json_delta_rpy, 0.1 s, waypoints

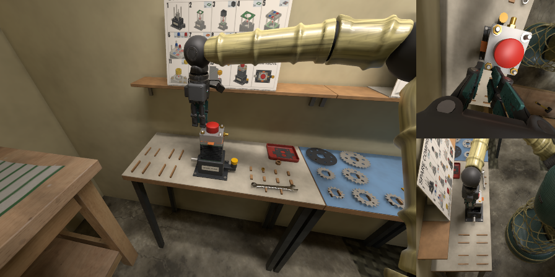R 671 44 221, 0 1 -100, -97 24 0, 19. Camera 139 2 509, 82 2 -57, 2 -100 0

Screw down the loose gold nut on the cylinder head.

{"arm": {"position": {"x": -7.1, "y": 1.0, "z": -1.1}, "rotation": {"roll": -0.1, "pitch": -0.1, "yaw": 19.7}}}
